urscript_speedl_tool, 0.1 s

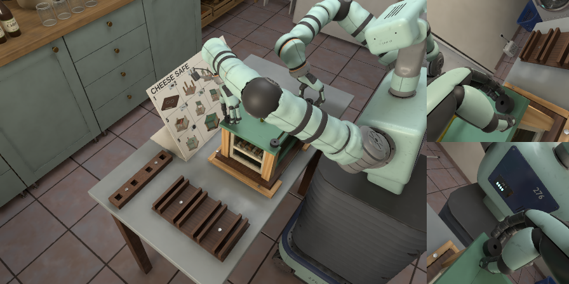R 319 705 790, 0 100 0, 87 0 -50, 34, tips 13 16 105, 20 63 105, 6 62 106. L 46 703 712, 0 100 0, -51 0 86, 34, tips 12 -16 105, 20 -63 105, 5 -63 106. Base. Camera 917, 0 76 65, 100 0 0

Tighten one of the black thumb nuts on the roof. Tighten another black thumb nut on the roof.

speedl(in_tool([-0.002, -0.007, -0.001, -0.01, 0.00, -2.12]), a=5) # right
rq_move(145) # right
set_thumb([0.000, 0.000, 0.000]) # right
set_index([0.000, 0.000, 0.000]) # right
set_middle([0.000, 0.000, 0.000]) # right
speedl(in_tool([0.004, 0.005, -0.001, 0.01, 0.00, -2.12]), a=5) # left
rq_move(147) # left
set_thumb([0.000, 0.000, 0.000]) # left
set_index([0.000, 0.000, 0.000]) # left
set_middle([0.000, 0.000, 0.000]) # left
set_base([0.000, 0.000, 0.00])
